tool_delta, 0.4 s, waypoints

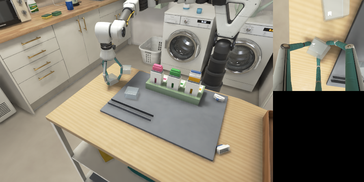R -165 581 814, 0 100 0, 67 0 -74, 65, tips 0 -37 198, 35 20 199, -34 20 199. Base. Camera 601, -2 64 77, 100 3 0

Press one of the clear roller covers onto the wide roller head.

R493507475500499499486t500518496i472484492m527484492 B500499500
